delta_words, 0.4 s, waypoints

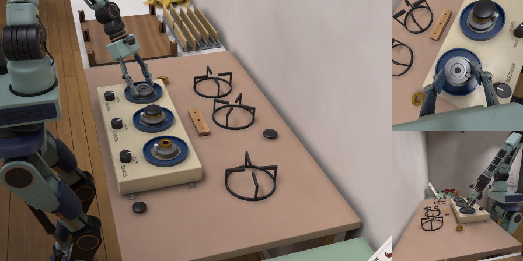R -194 873 1485, 40 87 -29, -59 0 -81, 71. Base. Camera 966, 0 59 81, 100 0 0

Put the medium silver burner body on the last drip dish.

R up 1 open 13 B500500500
